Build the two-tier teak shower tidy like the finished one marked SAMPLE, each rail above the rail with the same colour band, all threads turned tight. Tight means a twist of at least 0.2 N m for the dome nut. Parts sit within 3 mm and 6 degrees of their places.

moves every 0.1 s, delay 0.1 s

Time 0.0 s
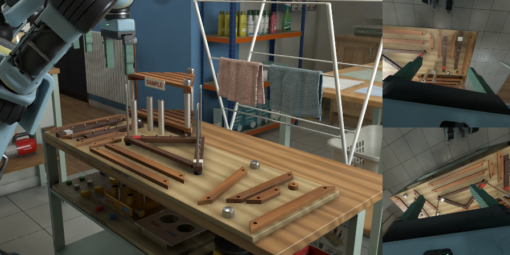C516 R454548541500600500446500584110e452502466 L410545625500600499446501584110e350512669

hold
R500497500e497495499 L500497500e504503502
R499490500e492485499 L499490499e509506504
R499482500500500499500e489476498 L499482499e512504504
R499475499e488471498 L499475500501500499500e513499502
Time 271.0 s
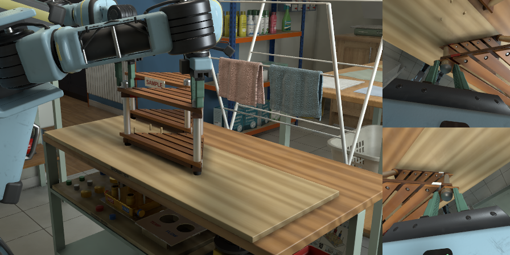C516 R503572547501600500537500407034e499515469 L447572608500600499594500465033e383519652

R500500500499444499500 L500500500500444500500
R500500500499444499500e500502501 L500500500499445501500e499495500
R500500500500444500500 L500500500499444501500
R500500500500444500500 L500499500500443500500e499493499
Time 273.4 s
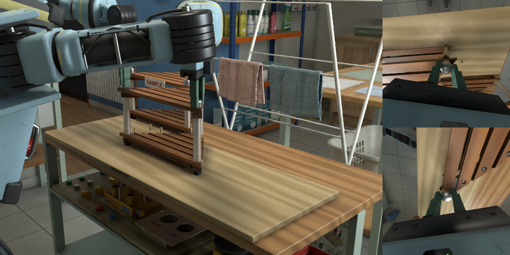C516 R504572546501600499549500587026e500519469 L447572608500600499468501595026e383512651

R500500501501556500500 L501500500499557500500
R500500501501556500500e499495499 L501500500499557500500e500505501
R500500501501557500500 L501500500500557499500
R500500501501556500500 L501500499500556499500
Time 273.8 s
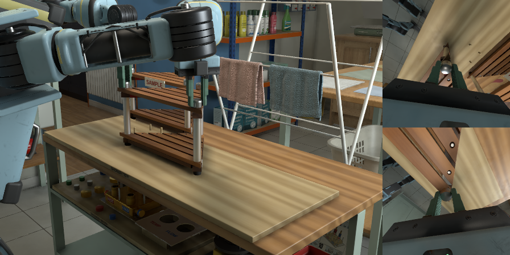C516 R504573546501600499598499520026e500518469 L447572608499600499551501586026e383515651

R500500501501556500500 L501501499500556500500e502504500
R500500501501556500500e499494499 L501501499499557500500
R500500501501556501500 L501501499499557499500
R500500501501556501500 L501501499499556499500
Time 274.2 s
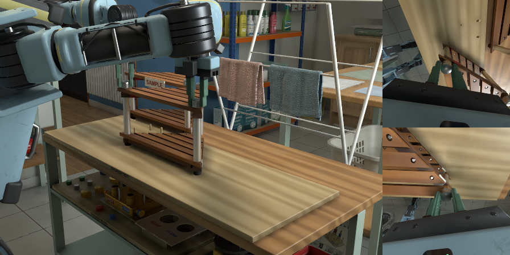C516 R504573546502600499580498440026e500516469 L447572608499600499598501519026e383517652

R500500501501557501500 L501501499500557500500e501505501
R500500501501557500500e499494499 L501501499500557499500
R500500501501557500500 L501501499500557499500
R500500501501556501500 L501501499499557500500
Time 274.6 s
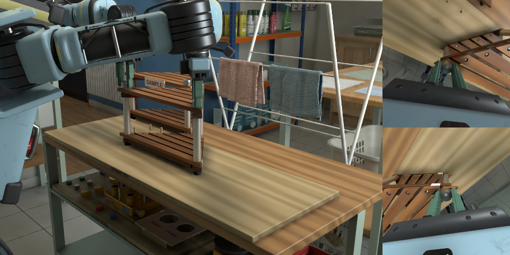C516 R504573546502600499506499400026e500515469 L447572608500600499578500438026e383519652

R500500501501556501500 L501501499499556500500e501504500
R500500501501557500500 L501501499500556499500
R500500502501557500500 L500501499499557499500
R500500502501557500500e499493500 L500501499499557500500e499504501
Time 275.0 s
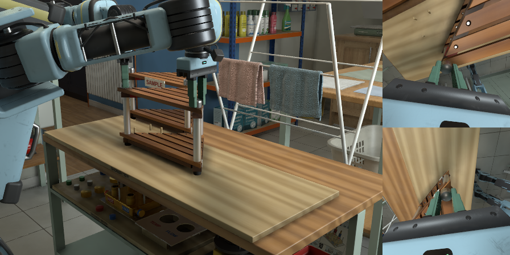C516 R504573546501600499429500430026e499513469 L447572608500600499505499400026e384521652

R500500502501545500500 L500501499500546500500
R500500501501523500500 L500501499499524500500
R500500501501506500500
hold
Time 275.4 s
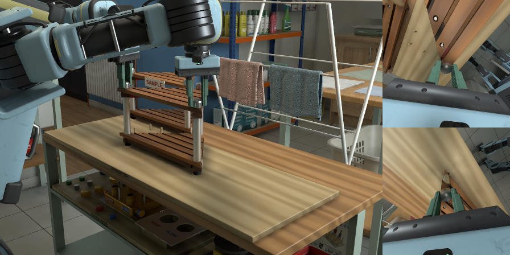C516 R504573546501600499403501475026e499511469 L447572608500600499454499411026e384522652

L500501500500500500500
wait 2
R500500502500476500510 L500501500500476500510
R500500501500452500508 L500501500500452500507e501497499
R500501500500444499500 L501500500500444500500
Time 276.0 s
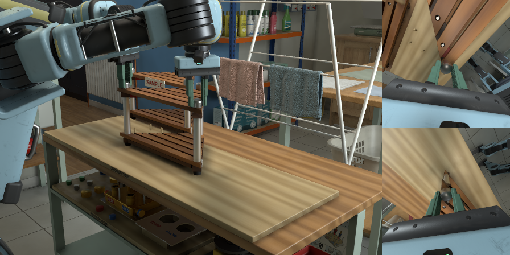C516 R504573547501600499408501462032e499512469 L447572608500600499467499406034e384522652

R500500500500444499500 L501499500500444500500e499495500
R500500500500444500500 L500500500500444500500
R500500500500444500500e500502499 L500500500500444500500e499495500
R501501499500443499500 L500500500500443500500
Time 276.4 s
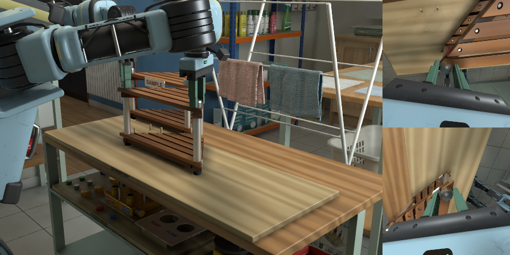C516 R503573547501600500468500405034e499514469 L447572608500600499549499413033e383520652

R500500500500443499500 L500499500500444501500e499495500
R500500499499444499500 L500500500500444501500
R500500500499444499500 L500500500500444500500e500494499
R500500500500443500500 L500500500500443500500
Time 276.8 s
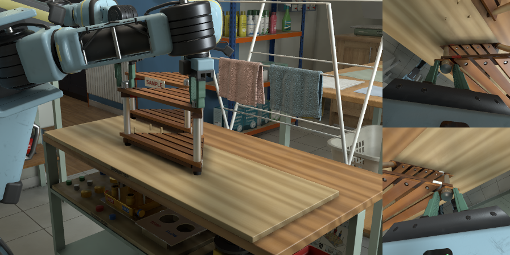C516 R504573547501600500550499414034e500516469 L447572608500600499598500479033e383519652

R500500500500443500500e500501498 L500500500500443500500
R500500500500444499500 L500499500500444500500
R500500500500444499500 L500500500500444500500e499493499
R500501500499444500500 L499501500500444501500
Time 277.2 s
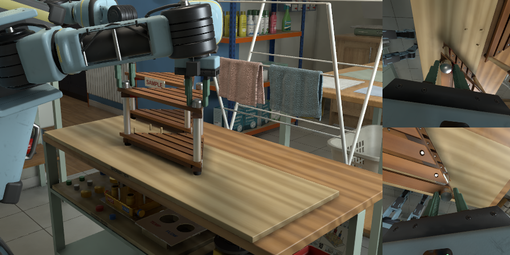C516 R504573547501600500598499482034e500517469 L447572608500600499580501560033e383516652

R500500500499444499500 L500500500500444501500
R500500500500443499500 L500500500500443500500e500495499
R500500500500444500500 L500499500500444500500
R500500500499444500500e500501500 L500499500500444500500e499492499
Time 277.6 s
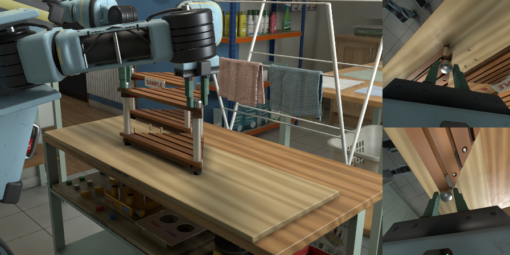C516 R504573547502600500578499562034e500519469 L447572608500600499507501600033e383514651

R500500500499444499500 L500500500500444500500
R500499500500443499500 L500500500500443500500e499494499
R500500500500444500500 L500500500500444500500
R500500500499444500500 L500500500500444500500e498492499
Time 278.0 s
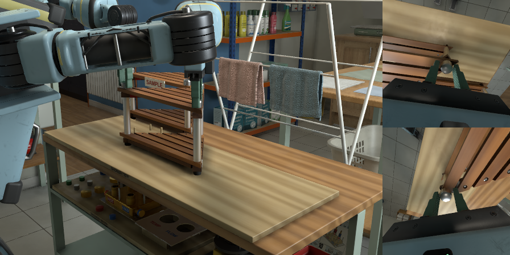C516 R503573547502600500504500600034e500520469 L447572608500600499429500570033e383511650

R500501500499443500500 L500500500500443500500
R500500500500447500466e500500500 L500500500500447500467e499492498
R500500500500483500500 L500500500500483500500
R500500500500527500500 L501500500500527499500
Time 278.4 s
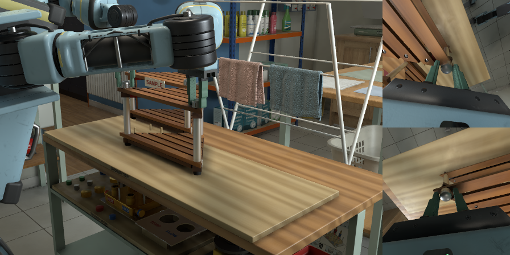C516 R503573547501600500429501571029e500521469 L447572608499600499400499495026e383508650

R500500501500550500500 L501500500499551499500
R500500501500556500500 L501500500499557500500e500506502
R500500501501557500500e500496500 L501500500500558500500
R500500501501557500500 L501500500500557499500
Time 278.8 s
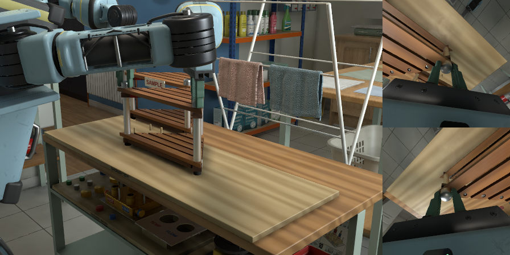C516 R504573546501600500480501598027e500521469 L447572608499600498414500551026e383510650

R500500501501556501500 L501500500500557499500
R500500501501556501500e499496500 L501500500500557499500e500505501
R500500501501557500500 L501500500500557499500
R500500501501557500500 L501500500500557500500
